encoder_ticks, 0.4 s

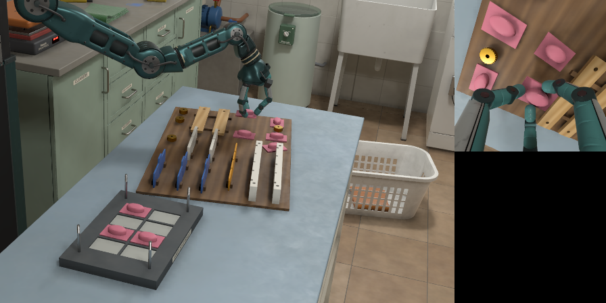R joints -36 54 59 -16 -76 -156, 598 333 65, 0 0 -100, -98 -18 0, 34, tips 0 -18 151, 25 15 152, -25 14 152. Torso joints 626. Base. Camera 985 -1450 800, -22 87 -44, 96 28 8
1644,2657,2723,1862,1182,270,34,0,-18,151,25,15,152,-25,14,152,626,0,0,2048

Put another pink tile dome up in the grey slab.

1659,2657,2849,1748,1133,439,19,0,-15,150,18,10,150,-18,10,150,626,0,0,2048
